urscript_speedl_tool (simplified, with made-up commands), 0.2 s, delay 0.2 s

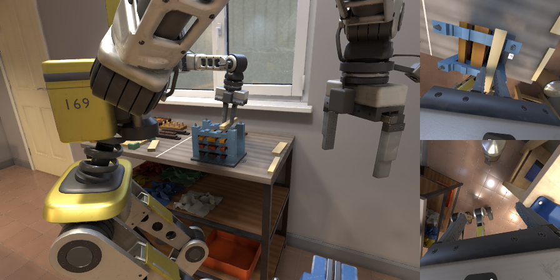R 235 171 389, 0 100 0, 21 0 -98, 110. L 59 239 902, -14 99 7, 88 16 -45, 19. Base. Camera 402, -1 33 94, 100 4 0

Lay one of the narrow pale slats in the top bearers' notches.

right: speedl(in_tool([0.000, 0.000, 0.000, 0.00, 0.00, 0.00]), a=5)
right: rq_move(0)
left: speedl(in_tool([0.009, 0.004, 0.002, 0.00, 0.00, 0.00]), a=5)
left: rq_move(255)
set_base([0.000, 0.000, 0.00])
